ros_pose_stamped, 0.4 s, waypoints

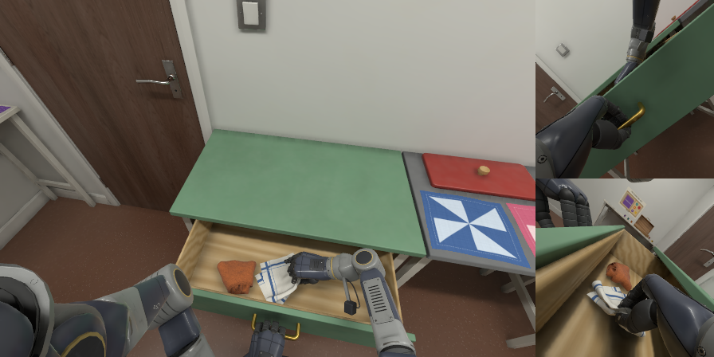R 394 -16 680, 1 32 -95, 2 95 32, 0, tips 15 33 125, 20 48 125, 3 47 126, -12 47 122, -27 88 110. L 235 13 695, 51 -4 -86, -86 9 -51, 0, tips 16 -48 122, 21 -58 125, 5 -51 125, -13 -55 121, -28 -60 108. Base. Camera 111 14 1456, 65 13 -75, 19 -98 0
right_pose: {position: {x: 0.3944, y: -0.0162, z: 0.6795}, orientation: {x: 0.012, y: 0.987, z: 0.160, w: 0.001}}
right_gripper: {position: 0.0000}
right_thumb: {thumb_x: 0.0154, thumb_y: 0.0335, thumb_z: 0.1253}
right_index: {index_x: 0.0196, index_y: 0.0484, index_z: 0.1249}
right_middle: {middle_x: 0.0032, middle_y: 0.0474, middle_z: 0.1259}
right_ring: {ring_x: -0.0122, ring_y: 0.0469, ring_z: 0.1218}
right_little: {little_x: -0.0272, little_y: 0.0878, little_z: 0.1096}
left_pose: {position: {x: 0.2354, y: 0.0133, z: 0.6950}, orientation: {x: -0.648, y: 0.714, z: -0.193, w: 0.181}}
left_gripper: {position: 0.0000}
left_thumb: {thumb_x: 0.0159, thumb_y: -0.0475, thumb_z: 0.1222}
left_index: {index_x: 0.0206, index_y: -0.0576, index_z: 0.1247}
left_middle: {middle_x: 0.0046, middle_y: -0.0513, middle_z: 0.1251}
left_ring: {ring_x: -0.0130, ring_y: -0.0546, ring_z: 0.1215}
left_little: {little_x: -0.0277, little_y: -0.0596, little_z: 0.1085}
base: {forward: 0.0000, left: 0.0000, turn_left: 0.000}

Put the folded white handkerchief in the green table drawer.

right_pose: {position: {x: 0.3973, y: -0.0580, z: 0.6582}, orientation: {x: 0.012, y: 0.993, z: 0.114, w: 0.002}}
right_gripper: {position: 0.0002}
right_thumb: {thumb_x: 0.0171, thumb_y: 0.0544, thumb_z: 0.1182}
right_index: {index_x: 0.0194, index_y: 0.0373, index_z: 0.1206}
right_middle: {middle_x: 0.0048, middle_y: 0.0419, middle_z: 0.1234}
right_ring: {ring_x: -0.0123, ring_y: 0.0472, ring_z: 0.1219}
right_little: {little_x: -0.0270, little_y: 0.0891, little_z: 0.1096}
left_pose: {position: {x: 0.2335, y: 0.0142, z: 0.6983}, orientation: {x: -0.651, y: 0.710, z: -0.196, w: 0.181}}
left_thumb: {thumb_x: 0.0177, thumb_y: -0.0717, thumb_z: 0.1087}
left_index: {index_x: 0.0199, index_y: -0.0418, index_z: 0.1183}
left_middle: {middle_x: 0.0048, middle_y: -0.0464, middle_z: 0.1226}
left_ring: {ring_x: -0.0127, ring_y: -0.0522, ring_z: 0.1205}
left_little: {little_x: -0.0266, little_y: -0.0541, little_z: 0.1068}
base: {forward: 0.0002, left: 0.0003, turn_left: 0.000}
